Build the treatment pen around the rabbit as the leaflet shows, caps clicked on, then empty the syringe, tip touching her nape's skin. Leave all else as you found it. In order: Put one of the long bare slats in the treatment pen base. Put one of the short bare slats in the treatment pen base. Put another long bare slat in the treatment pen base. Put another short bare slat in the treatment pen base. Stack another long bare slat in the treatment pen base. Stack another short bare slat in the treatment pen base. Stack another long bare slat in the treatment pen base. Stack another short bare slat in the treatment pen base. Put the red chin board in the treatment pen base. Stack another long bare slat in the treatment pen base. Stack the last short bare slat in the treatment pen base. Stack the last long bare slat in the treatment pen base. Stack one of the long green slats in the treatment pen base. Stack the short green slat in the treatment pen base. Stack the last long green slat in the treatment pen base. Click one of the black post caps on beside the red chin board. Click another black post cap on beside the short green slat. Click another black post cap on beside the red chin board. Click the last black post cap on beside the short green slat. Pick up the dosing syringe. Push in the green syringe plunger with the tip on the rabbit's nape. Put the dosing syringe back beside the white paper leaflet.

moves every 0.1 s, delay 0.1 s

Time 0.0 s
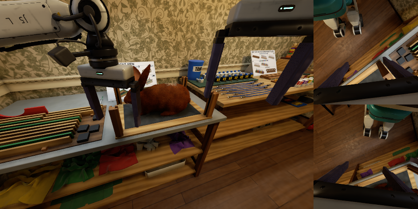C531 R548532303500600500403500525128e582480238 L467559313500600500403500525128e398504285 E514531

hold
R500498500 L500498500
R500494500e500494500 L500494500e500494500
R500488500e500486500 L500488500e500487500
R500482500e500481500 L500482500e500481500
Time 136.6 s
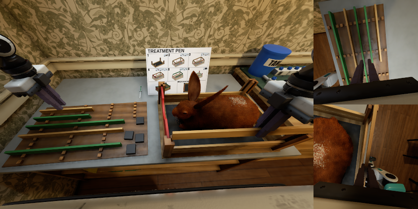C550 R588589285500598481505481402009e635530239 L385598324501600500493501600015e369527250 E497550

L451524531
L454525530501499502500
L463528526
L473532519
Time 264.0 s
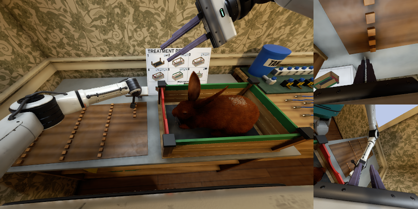C550 R505539329418557496448429546030e611519280 L469634376497582557400500495005e417560288 E497550

hold
hold
L500500500500500500518
hold
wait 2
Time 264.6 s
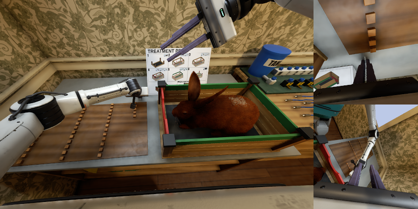C550 R505539329418557496448429546030e611519280 L469634376497582558400500495005e417561288 E497550

L500500500
hold
L500496500
L500488500
L498478498
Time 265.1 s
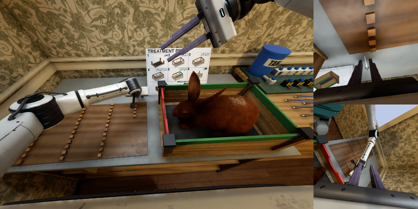C550 R505539329418557496448429546030e611519280 L469633376497582557400500495023e417560288 E497550

L496470494e487483501
L493461490e482478500
L488452485e477477497
L485449477e471476492
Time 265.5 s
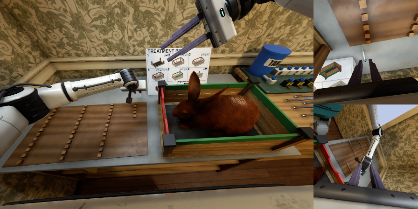C550 R505539329418557496448429546030e611519280 L467617373497582558400500495023e411553288 E497550

L482453469e468477488
L479460461e467481484
L477468455e465484479
L477472453
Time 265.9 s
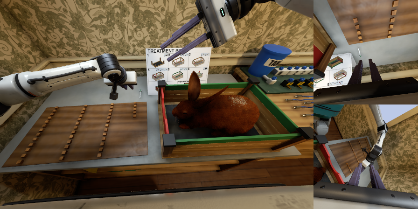C550 R505539329418557496448429546030e611519280 L459598358498581558400500495023e397544283 E497550

L478474454
L482480462
L487486474
L493493486
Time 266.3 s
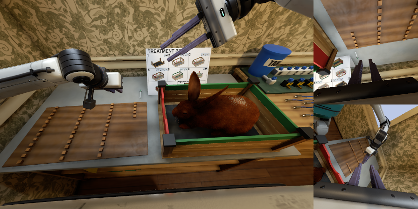C550 R505539329418557496448429546030e611519280 L450588340498581558400501495023e384539272 E497550

L498498494
hold
hold
hold
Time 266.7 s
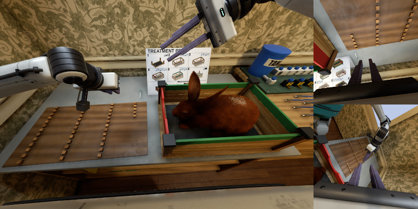C550 R505539329418557496448429546030e611519280 L449586337497582558400500495023e381538270 E497550

hold
hold
hold
hold
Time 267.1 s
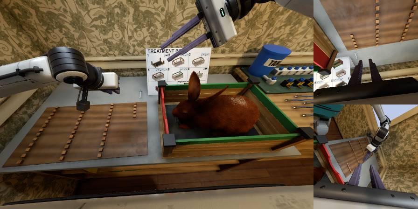C550 R505539329418557496448429546030e611519280 L449586337497582558400500495023e382538270 E497550

hold
hold
hold
hold
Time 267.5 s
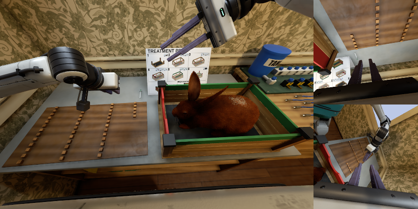C550 R505539329418557496448429546030e611519280 L449586337497582558400500495023e382538270 E497550

done
